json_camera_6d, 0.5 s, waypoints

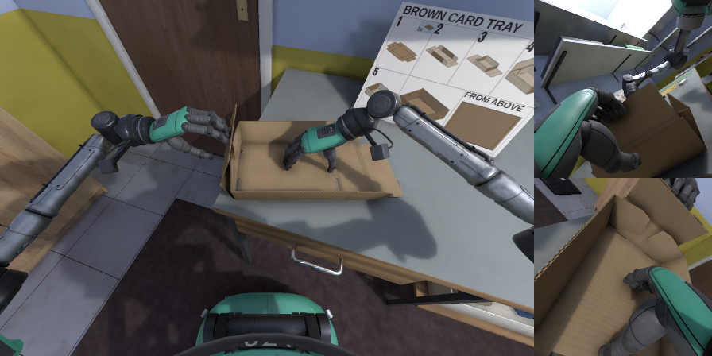R 114 -29 531, -3 56 83, -100 -8 2, 96, tips 16 -11 122, 21 106 124, 4 106 126, -13 107 121, -28 104 102. L -119 -72 453, 79 34 51, -62 44 66, 63, tips 15 -8 124, 21 -85 125, 4 -86 125, -12 -86 122, -27 -88 109. Base. Head 0 44. Camera 1217, 0 -56 -83
{"right": {"position": [0.114, -0.029, 0.531], "rotation": [-0.080, 0.827, -0.557, -0.996, -0.085, 0.018], "gripper": 0.096, "thumb": [0.016, -0.011, 0.122], "index": [0.021, 0.106, 0.124], "middle": [0.004, 0.106, 0.126], "ring": [-0.013, 0.107, 0.121], "little": [-0.028, 0.104, 0.102]}, "left": {"position": [-0.119, -0.072, 0.453], "rotation": [-0.001, 0.832, -0.555, -0.616, 0.437, 0.655], "gripper": 0.063, "thumb": [0.015, -0.008, 0.124], "index": [0.021, -0.085, 0.125], "middle": [0.004, -0.086, 0.125], "ring": [-0.012, -0.086, 0.122], "little": [-0.027, -0.088, 0.109]}, "base": [0.000, 0.000, 0.000], "head": [0.001, 0.767]}

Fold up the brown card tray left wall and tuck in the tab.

{"right": {"position": [0.114, -0.024, 0.537], "rotation": [-0.078, 0.827, -0.556, -0.996, -0.086, 0.011], "gripper": 0.087, "thumb": [0.016, -0.007, 0.123], "index": [0.021, 0.105, 0.124], "middle": [0.004, 0.107, 0.126], "ring": [-0.013, 0.106, 0.121], "little": [-0.028, 0.104, 0.103]}, "left": {"position": [-0.119, -0.073, 0.454], "rotation": [-0.001, 0.831, -0.556, -0.617, 0.438, 0.654], "gripper": 0.064, "thumb": [0.015, -0.007, 0.124], "index": [0.021, -0.086, 0.125], "middle": [0.004, -0.086, 0.125], "ring": [-0.012, -0.086, 0.122], "little": [-0.027, -0.089, 0.109]}, "base": [0.001, 0.000, -0.001], "head": [-0.007, 0.766]}
